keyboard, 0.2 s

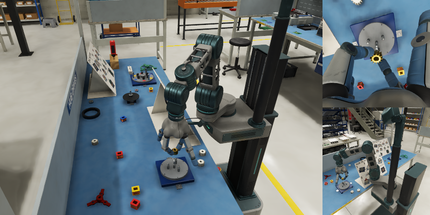R 54 664 746, 0 100 0, -74 0 -67, 19, tips 0 -19 157, 109 0 150, 0 19 156, -97 0 156. Base. Camera 1656, 0 53 85, 100 0 0

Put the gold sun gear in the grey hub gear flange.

> f11 x15
